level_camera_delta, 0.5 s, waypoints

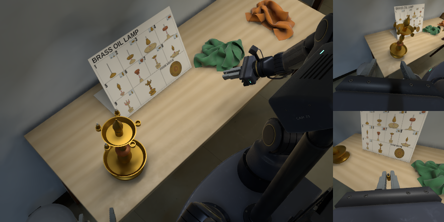R 236 1028 846, -79 56 24, 29 0 96, 11. L -183 910 264, -18 58 80, 98 0 21, 69. Base. Camera 1199, 0 84 55, 100 0 0

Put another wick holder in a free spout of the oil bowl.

R359440365500465501489 L500500499 B500500500
